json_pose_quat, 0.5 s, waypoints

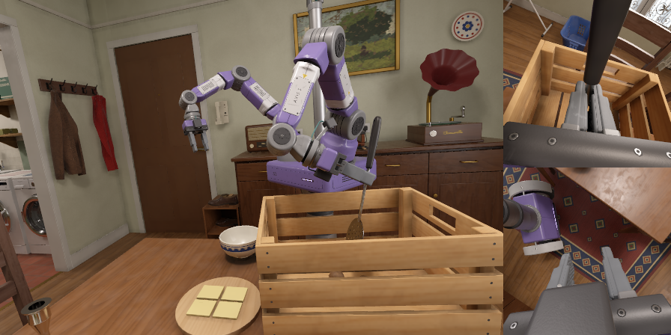R 440 -234 333, 0 37 -93, 100 0 0, 40. L 291 437 264, -64 60 -48, 61 78 15, 8. Camera 827 800 418, -51 -84 -17, -84 53 -9
{"right": {"position": [0.440, -0.234, 0.333], "rotation": [0.134, -0.696, -0.693, -0.133], "gripper": 0.040}, "left": {"position": [0.291, 0.437, 0.264], "rotation": [0.459, -0.245, -0.823, -0.227], "gripper": 0.008}}

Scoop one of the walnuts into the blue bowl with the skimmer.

{"left": {"position": [0.291, 0.437, 0.258], "rotation": [0.459, -0.249, -0.822, -0.229], "gripper": 0.000}}
